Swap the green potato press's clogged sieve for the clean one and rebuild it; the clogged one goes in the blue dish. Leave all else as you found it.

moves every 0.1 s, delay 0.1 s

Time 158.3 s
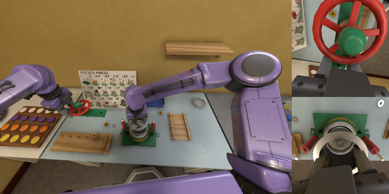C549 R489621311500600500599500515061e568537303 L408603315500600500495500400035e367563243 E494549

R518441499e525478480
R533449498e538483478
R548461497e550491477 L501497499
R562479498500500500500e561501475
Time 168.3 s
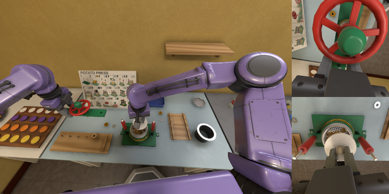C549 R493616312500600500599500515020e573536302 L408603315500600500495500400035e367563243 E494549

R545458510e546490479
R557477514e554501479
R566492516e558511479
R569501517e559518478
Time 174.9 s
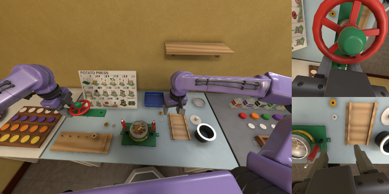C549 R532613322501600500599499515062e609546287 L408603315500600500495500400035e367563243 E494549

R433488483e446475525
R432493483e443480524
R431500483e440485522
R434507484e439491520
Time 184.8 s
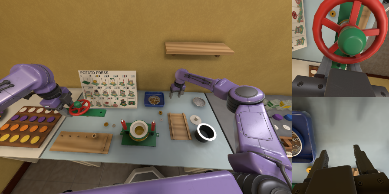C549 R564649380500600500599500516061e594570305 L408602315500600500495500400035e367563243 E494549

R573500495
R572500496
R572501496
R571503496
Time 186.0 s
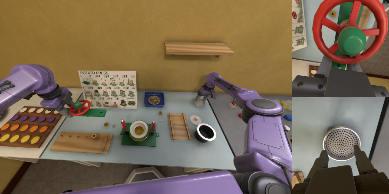C549 R612655377500600500599500516061e605577297 L408603315500600500495500400035e367563243 E494549

hold
R501504501
R502509502
R502517502
R502522501
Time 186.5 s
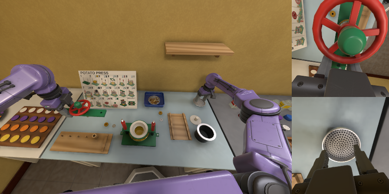C549 R613658378500600500599500516061e604578298 L408603315500600500495500400035e367563243 E494549

R501521501
R501515500
R500508500
R500503500500500500514
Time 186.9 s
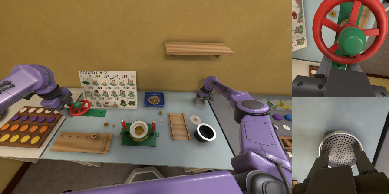C549 R613663378500600500599500515061e602581299 L408603315500600500495500400035e367563243 E494549

hold
hold
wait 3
R500499499
R499492498
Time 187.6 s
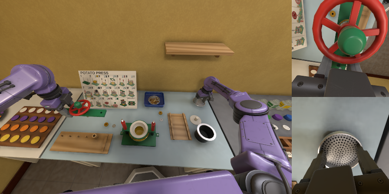C549 R613664378500600500599500516072e601582300 L408603315500600500495500400035e367563243 E494549

R496484497
R486471492
R473463485e526474481
R461458478e529471474
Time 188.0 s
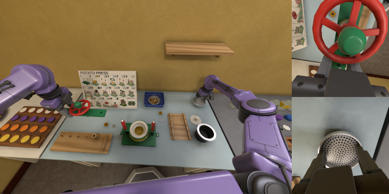C549 R609657376500600500599500516072e606576296 L408603315500600500495500400035e367563243 E494549

R453458473e526473475
R447461471e521479478
R444466469
R442470468
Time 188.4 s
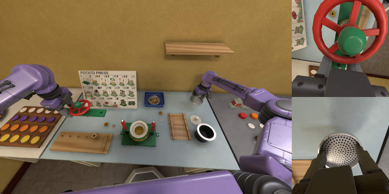C549 R596645369500600500599500516072e613569290 L408603315500600500495500400035e367563243 E494549

R441471467
R441472467
R441472467
R441472467e497485500
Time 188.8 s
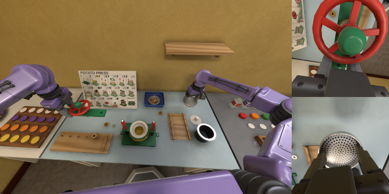C549 R577636359500600500599500516072e616564286 L408603315500600500495500400035e367563243 E494549

R441472467e494485503
R440472467e492487506
R440472467
R440473467
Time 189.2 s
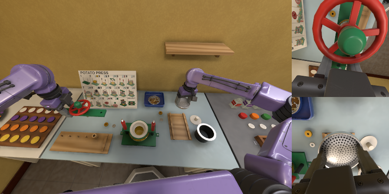C549 R558627349500600500599500515072e614559287 L408602315500600500495500400035e367563243 E494549

R441473467
R441473467
R441472467e474476514
R441472467e470476515
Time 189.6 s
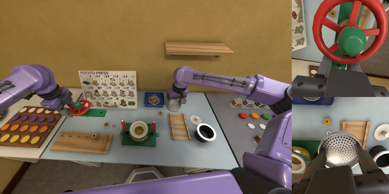C549 R539619338500600500599500516072e609553290 L408603315500600500495500400035e367563243 E494549

R441473467e466476515
R441476467e463475514
R440481466e459476514
R438487466e455478514
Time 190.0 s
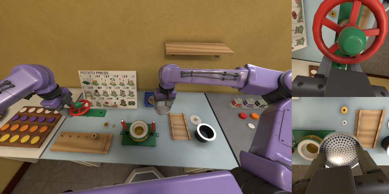C549 R518610327500600500599500516072e595542296 L408603315500600500495500400035e367563243 E494549

R437494466e451481514
R438502466e448486514
R441512467e448493514
R454530474e456505515
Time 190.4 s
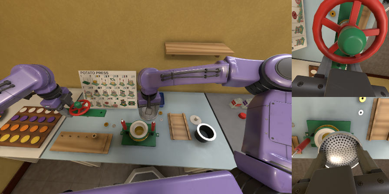C549 R500609317501600499599500516072e583538300 L408603315500600500495500400035e367563243 E494549

R469548483e466517517
R483562490e475525517
R490564495e481530517
R495554496e486527513
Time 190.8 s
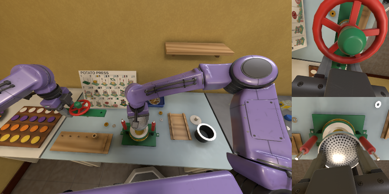C549 R490624312501600499599500515072e570541305 L408603315500600500495500400035e367563243 E494549

R497540498501500501500e491520509
R499524499e495513505
hold
hold
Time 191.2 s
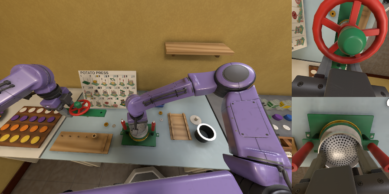C549 R488637311500600500599500515072e566548309 L408603315500600500495500400035e367563243 E494549

hold
hold
hold
R501504500
R501508500
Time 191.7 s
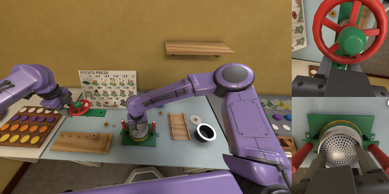C549 R488637311500600500599500515072e566549309 L408602315500600500495500400035e367563243 E494549

R501512500
R501513500
R500511500
R500509500
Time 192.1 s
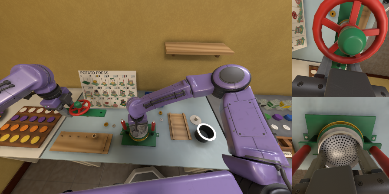C549 R488641311500600500599500515072e565551310 L408602315500600500495500400035e367563243 E494549

hold
hold
hold
R501501500500500500490
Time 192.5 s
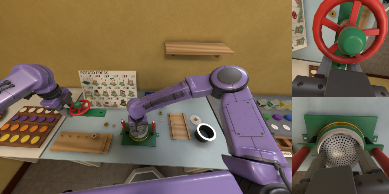C549 R488642311500600500599500515072e564551310 L408602315500600500495500400035e367563243 E494549

hold
hold
hold
R500495499
R500487499e503494498
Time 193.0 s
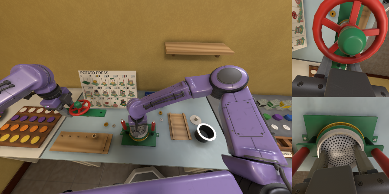C549 R488643311500600500599500516062e564551310 L408602315500600500495500400035e367563243 E494549

R501474500e507489496
R504460501e512483493
R507447501500500500480e516476489
R509437501e519470485
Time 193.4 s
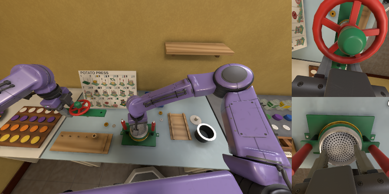C549 R489636311500600500599500515062e566548309 L408603315500600500495500400035e367563243 E494549

R515435503e524470482
R524438505e531473480
R539452509e542483479
R554470513e552495479
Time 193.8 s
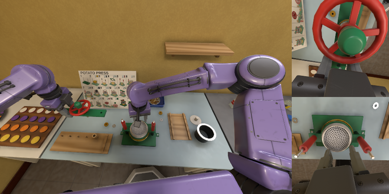C549 R493617312499600500599501515042e574539304 L408603315500600500495500400035e367563243 E494549

R566487516e560507479
R572498517e562515477
R573505517e561520474
R571513517e556525473
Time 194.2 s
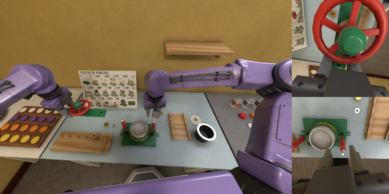C549 R511609317499600500599501516042e592539296 L408603315500600500495500400035e367563243 E494549

R569520516e551529472
R568526516e547533471
R568530516e542534470
R568531516e538535468
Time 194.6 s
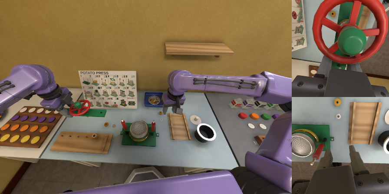C549 R533614322499600500599501516042e610548287 L408603315500600500495500400035e367563243 E494549

R567532515e533535468
R567532515
R567532515
R567532515
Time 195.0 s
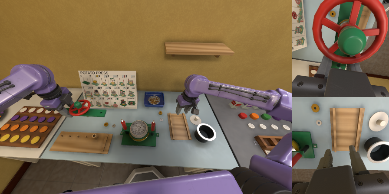C549 R554623328499600500599501516042e621559277 L408603315500600500495500400035e367563243 E494549

R567532515
R567533515
R564535515500500499500
R559539513
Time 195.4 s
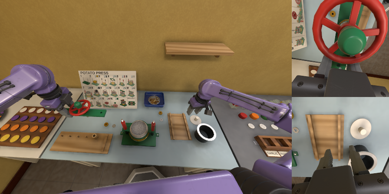C549 R578635333499600500599501516042e628569265 L408603315500600500495500400035e367563243 E494549

R546540510
R530537506
R514528503
R505516501
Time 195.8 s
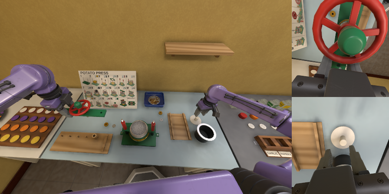C549 R592647336499600500599501516042e628571264 L408603315500600500495500400035e366563243 E494549

hold
hold
hold
hold
hold
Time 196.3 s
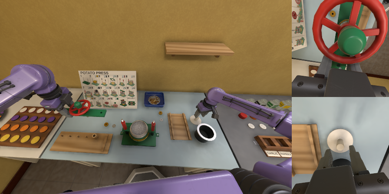C549 R593650337500600500599500516042e628571264 L408603315500600500495500400035e367563243 E494549

hold
R500501499
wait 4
R500503500
R500508500
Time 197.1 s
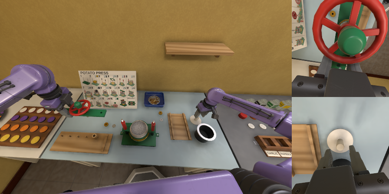C549 R593650337500600500599500516042e628571264 L408603315500600500495500400035e367563243 E494549

R500515500
R500521500
R500523500
R500522500
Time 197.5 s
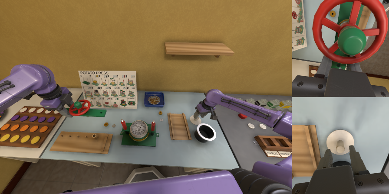C549 R593655337500600500599500516042e628571266 L408603315500600500495500400035e367563243 E494549

R500516500
R500511500
hold
hold
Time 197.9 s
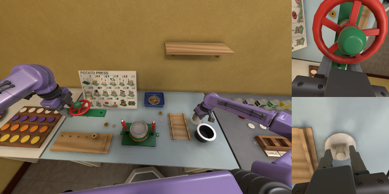C549 R593660337500600500599500516042e627571268 L408603315500600500495500400035e367563243 E494549

hold
R500500500500500500468
hold
hold
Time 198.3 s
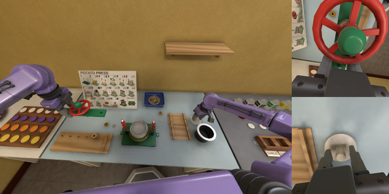C549 R593661337500600500599500516033e627571268 L408603315500600500495500400035e367563243 E494549

hold
R500499499
R500492499
R499481499
R496464499
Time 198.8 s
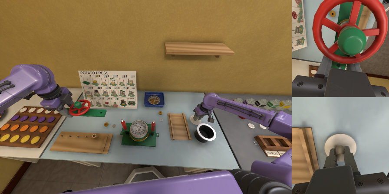C549 R592660337500600500599500516020e627571268 L408603315500600500495500400035e367563243 E494549

R489451497
R477444494
R463446490e500494500
R450452487
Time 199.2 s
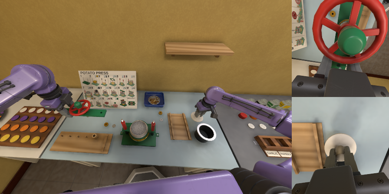C549 R587643336500600500599500515020e628570264 L408603315500600500495500400035e367563243 E494549

R442459485
R438463484
R436465484
R436465483
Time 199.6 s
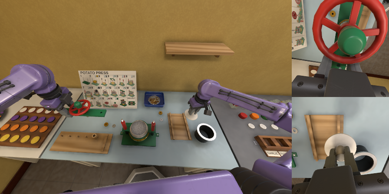C549 R568630331500600500599500516020e625564271 L408602315500600500495500400035e367563243 E494549

R436465483e476471532
R436465483e473470532
R436465484e469469532
R436466484e464466531
